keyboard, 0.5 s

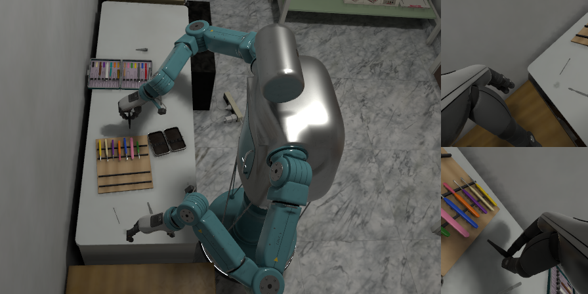R -166 1365 1058, -6 99 11, -99 -4 -16, 0, tips 15 36 124, 16 58 125, 7 44 71. L -41 1265 550, 0 100 0, 100 0 9, 96, tips 15 12 123, 21 -106 124, 4 -106 125. Base. Camera 1598, 10 82 57, 99 -13 0

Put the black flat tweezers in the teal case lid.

R> a64 w99 i6 e1 j4 x1
